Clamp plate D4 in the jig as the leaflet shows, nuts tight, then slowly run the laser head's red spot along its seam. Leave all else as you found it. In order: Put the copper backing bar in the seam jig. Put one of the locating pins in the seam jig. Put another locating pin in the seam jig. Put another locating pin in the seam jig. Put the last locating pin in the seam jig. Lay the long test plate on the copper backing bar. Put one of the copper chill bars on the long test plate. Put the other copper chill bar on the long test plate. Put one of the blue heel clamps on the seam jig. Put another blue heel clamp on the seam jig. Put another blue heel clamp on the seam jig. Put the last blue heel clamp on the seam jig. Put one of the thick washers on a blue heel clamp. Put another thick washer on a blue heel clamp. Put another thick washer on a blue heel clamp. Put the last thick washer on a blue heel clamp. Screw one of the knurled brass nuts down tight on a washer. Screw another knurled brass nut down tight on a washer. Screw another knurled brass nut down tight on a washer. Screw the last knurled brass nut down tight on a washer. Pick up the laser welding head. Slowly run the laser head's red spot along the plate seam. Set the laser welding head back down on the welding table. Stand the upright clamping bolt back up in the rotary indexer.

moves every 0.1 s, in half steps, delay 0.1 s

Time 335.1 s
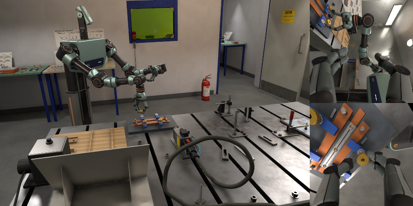C520 R471656634500600500419500558020t500483645i512519647m488520646e395602660 L482605702448504414492400500064t500541646i512460647m488460647e438615780

hold
hold
R501502496
R503508494
R501508494
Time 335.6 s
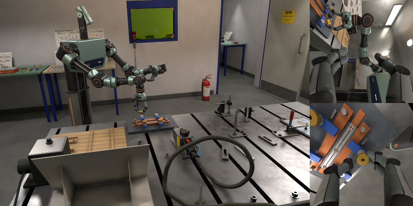C520 R471657634500600500419500558020t500483645i512519647m488520646e395602660 L482605702448504414492400500064t500541646i512460647m488460647e438615780

R498504498
R496502499
R496504501
R496506501
R498506500
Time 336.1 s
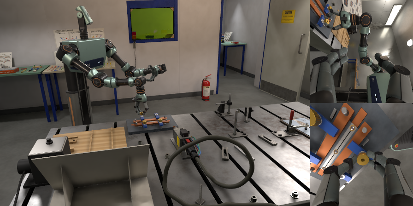C520 R471659633500600500419500558020t500483645i512519647m488520646e395601659 L482605702448504414492400500064t500541646i512460647m488460647e438615780

hold
R496500499
hold
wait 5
R494498501500546500500t500522489i500480492m500482493
R494498501500594500500t500523489
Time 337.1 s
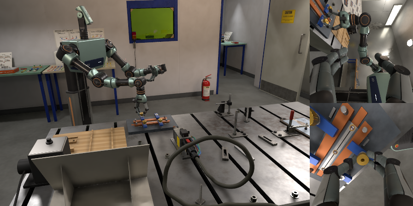C520 R471660633500600500419500558020t500483645i512519646m488520646e395601659 L482605702448504414492400500064t500541646i512460647m488460647e438615780

R494500501500614500500
R494498501500614500500
R494498501500614500500
R494498501500614500500
R494498501500614500500
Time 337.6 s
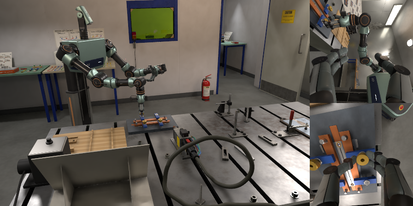C520 R471660633499600500501500600019t500482645i512519646m488519646e395602659 L482605702448504414492400500064t500541646i512460647m488460647e438615780

R494498503500616500500
R496498503500616500500
R496498503500616500500
R496498503500616500500
R496498501500614500500
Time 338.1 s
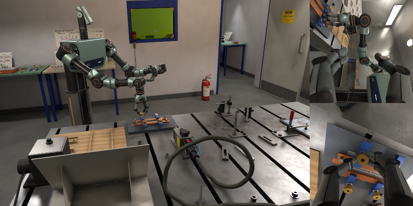C520 R470660633500600501582500558019t500483645i512519646m488519646e394603659 L482605702448504414492400500064t500541646i512460647m488460647e438615780

R498498502500614500500
R498498502500614502500
R498498502500616502500
R498498502500614500500
R498498502498616500500
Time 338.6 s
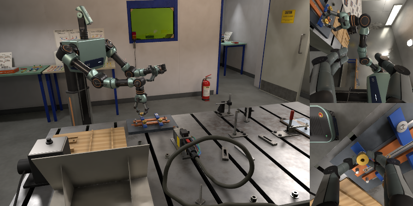C520 R470660634500600501586501449019t500483645i512519646m488519646e395602659 L482605702448504414492400500064t500541646i512460647m488460647e438615780

R498498500500616500500
R498498500500616500500
R498498500500614500500
R498498500500614500500
R496498499500616500500
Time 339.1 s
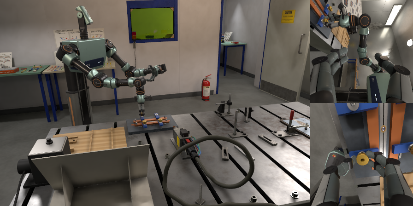C520 R471660634500600500508500400019t500483645i512519646m488519646e395602660 L482605702448504414492400500064t500541646i512460647m488460647e438615780

R496498497500616500500
R496498497500614500500
R496498497500612500500
R496498497500616500500
R494498499500614500500
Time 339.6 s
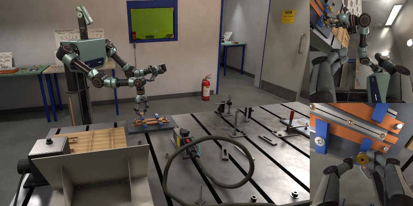C520 R471661634500600500412500453019t500482645i512519646m488519646e395602659 L482605702448504414492400500064t500541646i512460647m488460647e438615780

R494498499500580500500
R494498499502534500500
hold
R494496501500500500500
hold
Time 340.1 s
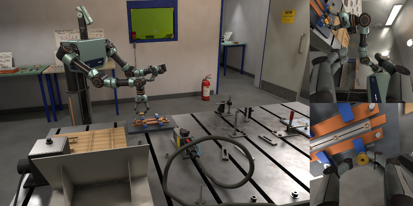C520 R471661634500600501400500509019t500482645i512518646m488519646e395601659 L482605702448504414492400500064t500541646i512460647m488460647e438615780

R496498501t500521490i500483493m500484494
R494498501500498500500t500510497i500492498m500493498
Rt500499500i500501500m500501500
R496498501500496500500t500499500i500502500m500502500
R496498501500494500500t500498499i500503500m500503500
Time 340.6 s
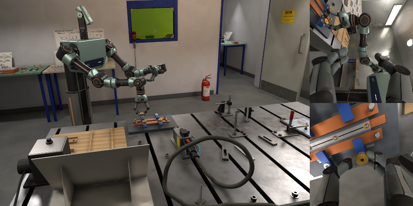C520 R471660634500600500400500508022t500480646i512519646m488520646e395602659 L482605702448504414492400500064t500541646i512460647m488460647e438615780

R496498501500464500500t500497499i500504500m500504500
R496498501500420500500i500504500m500504500
R498498502500392500500t500498500i500502500m500501500
R498496502500384498500
R496496501502386498500t500498500
